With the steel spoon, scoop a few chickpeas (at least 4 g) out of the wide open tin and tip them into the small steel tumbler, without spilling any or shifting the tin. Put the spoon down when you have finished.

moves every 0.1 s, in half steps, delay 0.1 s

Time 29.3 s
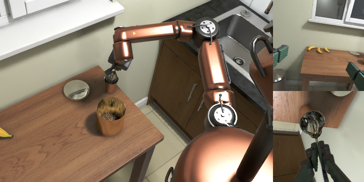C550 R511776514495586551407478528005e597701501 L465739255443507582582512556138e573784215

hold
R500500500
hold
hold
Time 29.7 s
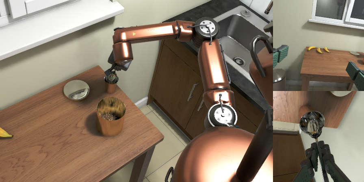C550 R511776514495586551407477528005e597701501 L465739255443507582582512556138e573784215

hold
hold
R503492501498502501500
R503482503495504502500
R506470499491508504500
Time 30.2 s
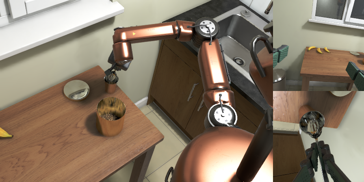C550 R511776514495586551407477529005e597701501 L465739255443507582582512556138e573784215

R508460494487514506500
R511456484487522506500
R514456472487530506500
R514462457488536503500
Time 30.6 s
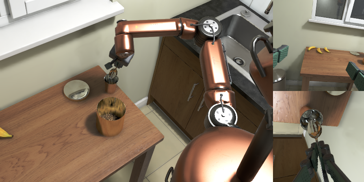C550 R512770512496589545411477538005e599700501 L465739255443507582582512556138e573784215

R513468446488542503500
R513474440489546500500
R512476438489546500500
R513476435491546500500
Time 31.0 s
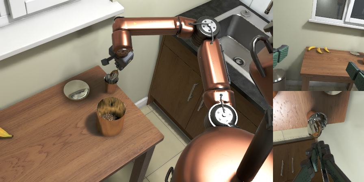C550 R515764503506592538425479562005e594699500 L465739255443507582582512556138e573784215

R512478433491546500500
R512480433491546500500
R511484432489546500500
R511488432490546502500
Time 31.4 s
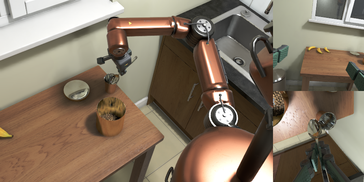C550 R516761493514594532441482579005e590699500 L465739255443507582582512556138e573784215

R512492429488546503500e480494494
R511496427488546503500
R511498425489546505500
R511500425489546505500
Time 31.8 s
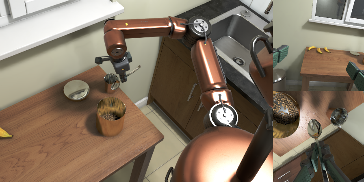C550 R518760481519596522464486592005e587699499 L465739255443507582582512556138e573784215

R509500426489546505500
R508500424489546505500
R508498424489546505500
R506498425489546505500
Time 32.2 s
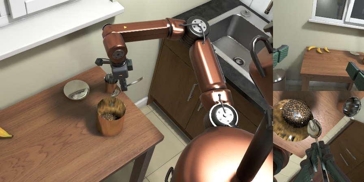C550 R520760469521597511490491599005e585699499 L465739255443507582582512556138e573784215

R507498427491546504500
R505498432491540504500
R503500442493534503500
R501498458493526503500
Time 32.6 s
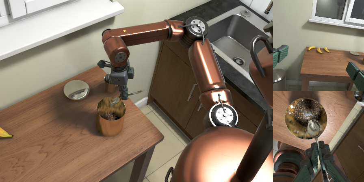C550 R521760456519598500517496598005e583699498 L465739255443507582582512556138e573784215

R502500471495518502500
hold
R501500493
hold
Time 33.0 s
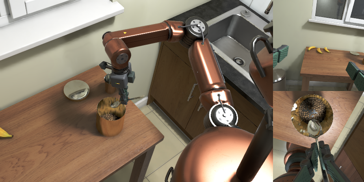C550 R521760452518598497525499597005e584699498 L465739255443507582582512556138e573784215

hold
hold
R498508501499500494500
R495520502497500488500
R486542504494500476500
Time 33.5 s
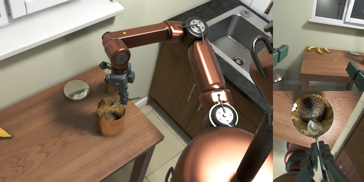C550 R521760452520598496525499597005e583700498 L465739255443507582582512556138e573784215

R481560506492500468500e429528483
R476576506491500460500
R474582505490498458500
R478586505492498462500
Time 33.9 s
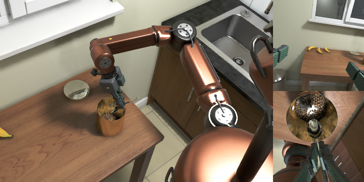C550 R517770453538592492525499597005e573704496 L465739255443507582582512556138e573784215

R485586505494498468500
R490582502496500476500
R496576502496500482500
R496564502497500488500
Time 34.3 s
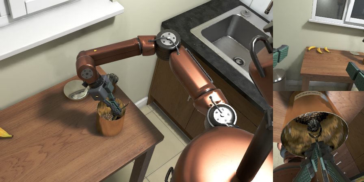C550 R515784454555583489524498597005e560714492 L465739255443507582582512556138e573784214

R496552502
R495538502
R492526501501500506500
R490516502503500512500
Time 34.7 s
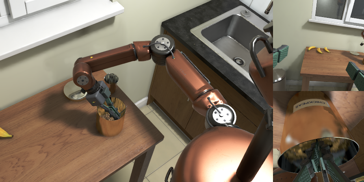C550 R514793454558581488524498597005e556719490 L465739255443507582582512556138e573784214

R486510504505500517500
R485506505506500519500
R483506505505500522500
R483506505505500522500
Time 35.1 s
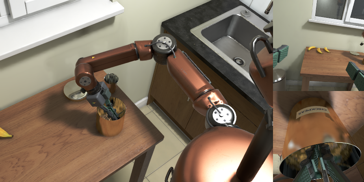C550 R511795454550586490524498597005e557719491 L465739255443507582582512556138e573784215

R483506505505500522500
R482506504505500522500
R483506505504500520500
R483506505504500518500
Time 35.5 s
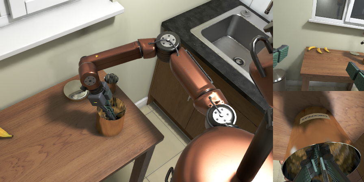C550 R508796455539592493524497597005e561717493 L465739255443507582582512556138e573784215

R485504505505500515500
R486502504504500514500
R490500502503500512500
R495494502502500510500e513486505
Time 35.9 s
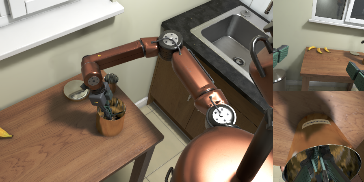C550 R506797456530595495524497597005e564716494 L465739255443507582582512556138e573784215

R500486500502500510500
R504480498503500512500
R508474499505500515500
R512468497505500517500
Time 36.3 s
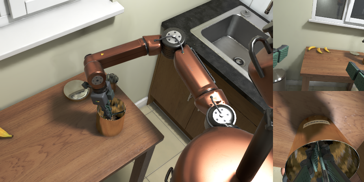C550 R506794456523597497524497597005e567712495 L465739255443507582582512556138e573784214

R514466498505500522500
R517464495506500524500
R517464495506498528500
R520464496508496532500
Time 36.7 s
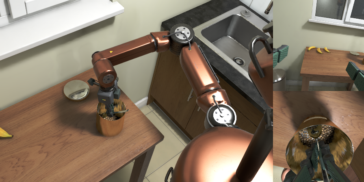C550 R508789455512599500524497597005e573709497 L465739255443507582582512556138e573784214

R521466497509492535500
R523468497508488538500
R524470496507484541500
R525472498505478541500
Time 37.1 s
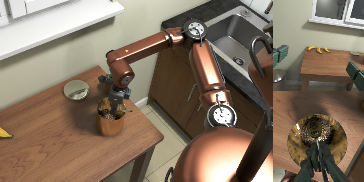C550 R511784455491599505520497598005e585704500 L465739255443507582582512556138e573784214

R527474501505476541500
R526478504504472540500
R524480505503472540500
R523482507500472539500
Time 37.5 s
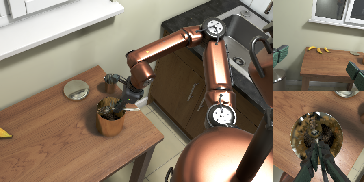C550 R515780455467594505507497600005e604700501 L465739255443507582582512556138e573784214

R521484508498472540500
R520482511497472538500
R517482510496472539500
R516480511496472539500
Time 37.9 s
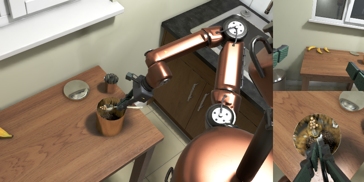C550 R519777456447585498492497600005e624696498 L465739255443507582582512556138e573784214

R512480512495474537500
R508482512495480533500
R503486512495488524500
R501492508498494514500
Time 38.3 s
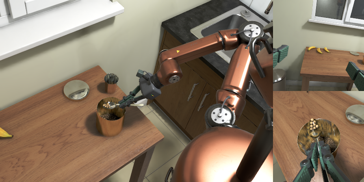C550 R521774458432572487478498598005e640692492 L465739255443507582582512556138e573784214

hold
R500498500502498504500
hold
R500500500
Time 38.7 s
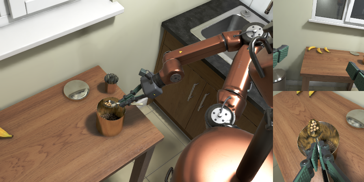C550 R521774459429569485476497597005e644692491 L465739255443507582582512556138e573784214

hold
hold
hold
hold
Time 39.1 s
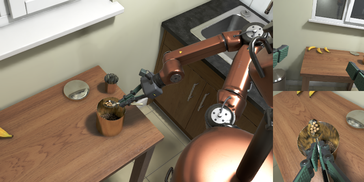C550 R521774459429569485476496597005e644692491 L465739255443507582582512556138e573784214

hold
hold
hold
hold
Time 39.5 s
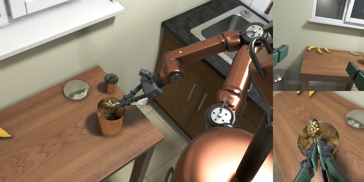C550 R521774459429569485476496597005e644692491 L465739255443507582582512556138e573784214

R501498506
R502498514500502500500
R502496530
R503496542500504500500e523512497
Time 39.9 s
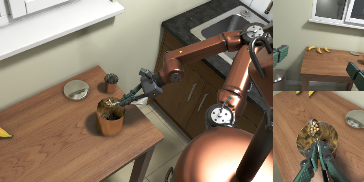C550 R521774460429569486477496597005e644692490 L465739255443507582582512556138e573784214

R505496561500506500500e528518494
R507498576500508500500
R509502590500508500500
R509506599500510500500
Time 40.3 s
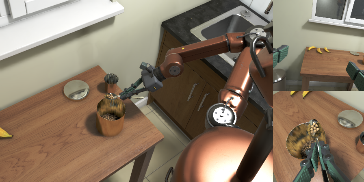C550 R522773470429569488480497598005e648695490 L465739255443507582582512556138e573784215

R509512603500510500500
R510516605500512500500
R510524605502510499500
R510528605502510499500
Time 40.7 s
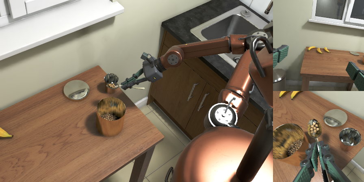C550 R523775487429569491485497599005e652699489 L465739255443507582582512556138e573784215

R509530599502510499500e500530509
R508528591500510500500
R507524576500508500500
R506520563500508500500
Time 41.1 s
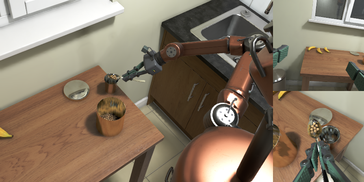C550 R524780504428570495491497600005e652705491 L465739255443507582582512556138e573784215

R503516547
R503510531502504499500
hold
R501502508
